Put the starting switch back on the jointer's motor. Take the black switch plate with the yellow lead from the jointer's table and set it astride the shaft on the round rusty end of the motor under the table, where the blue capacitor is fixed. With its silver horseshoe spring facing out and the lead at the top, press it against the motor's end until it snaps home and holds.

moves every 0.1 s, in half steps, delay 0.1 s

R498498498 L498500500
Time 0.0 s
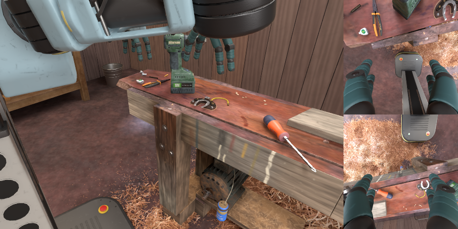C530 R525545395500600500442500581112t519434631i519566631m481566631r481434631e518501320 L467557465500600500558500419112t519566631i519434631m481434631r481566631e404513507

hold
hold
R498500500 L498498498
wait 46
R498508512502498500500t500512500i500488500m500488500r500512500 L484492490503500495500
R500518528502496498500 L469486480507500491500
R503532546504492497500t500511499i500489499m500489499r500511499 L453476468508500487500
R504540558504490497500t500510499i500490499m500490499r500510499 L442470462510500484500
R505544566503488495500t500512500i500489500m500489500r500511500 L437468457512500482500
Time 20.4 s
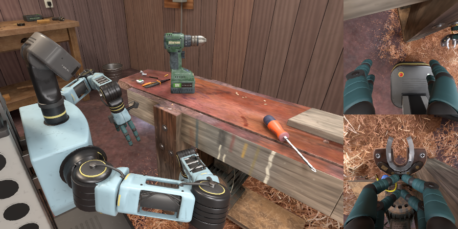C530 R521695416511598513425500566003t519490629i519509629m481505630r481495630e522613337 L451644453516598512558500419112t519566631i519434631m481434631r481566631e399601508

R500538498e500544500 L500538498e502542500
R500528500e502536500 L500528498e504536499
hold
hold
hold
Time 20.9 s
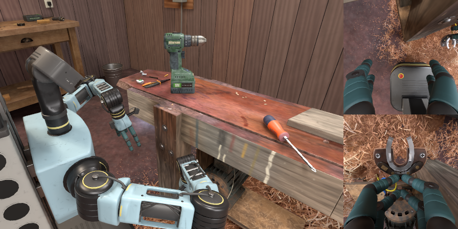C530 R521701416511598513425500566003t519490629i519509629m481505630r481495630e523621337 L451650453516598512558500418112t519566631i519434631m481434631r481566631e399609508

hold
hold
hold
L498500500
hold
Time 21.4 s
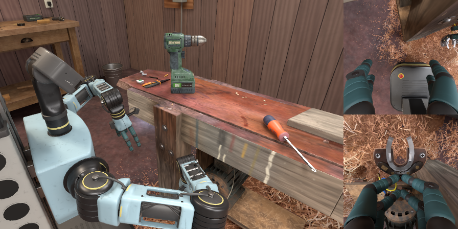C530 R521701416511598513425500566003t519490629i519509629m481505630r481495630e523621337 L451650453516598512558500419112t519566631i519434631m481434631r481566631e399609508

R502496502509500491500
R507492507521500479500
R512488512536500467500
R516484516545500459500
R519484519550500456500
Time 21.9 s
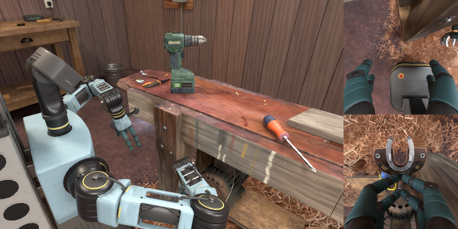C530 R522700418523594525425501566003t519490629i519509629m481505630r481495630e522622334 L451650453516598512558500418112t519566631i519434631m481434631r481566631e399609508

R520484523552500454500
R520486523554498454500
R522488525554498454500
R522490525554498454500
R524492527554500452500
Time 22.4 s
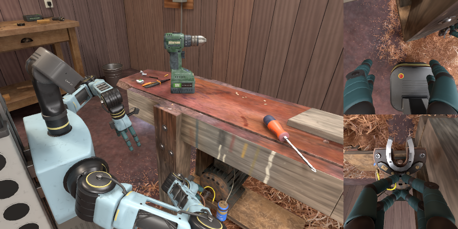C530 R528697423548569554425500566003t519490629i519509629m481505630r481495630e519628326 L451650453516598512558500418112t519566631i519434631m481434631r481566631e399609508

R524496527554500452500e480560501
R526496529554500452500e482560515
R527500531554498452500
R529502532554498452500
R529504532554498452500
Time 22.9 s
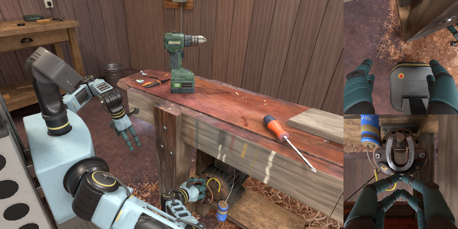C530 R534695430564527572425501567003t519490629i519509629m481505630r481495630e516639326 L451650453516598512558500418112t519566631i519434631m481434631r481566631e399609508

R529506532554498452500
R527506531548498457500
R522504527541498464500
R515502520529500476500
hold
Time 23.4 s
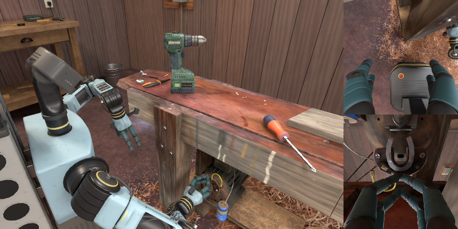C530 R539696436565483574425500566003t519490629i519509629m481505630r481495630e510653337 L451650453516598512558500419112t519566631i519434631m481434631r481566631e399609508

hold
R500498500502500498500
hold
hold
hold
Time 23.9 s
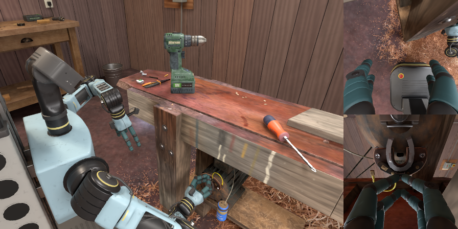C530 R540696437564477573425500566003t519490629i519509629m481505630r481495630e509655341 L451650453516598512558500418112t519566631i519434631m481434631r481566631e399609508

R507502509500502500500
R512504516498502502500e501500522
R515512518
R512520514498502502500
R509528509
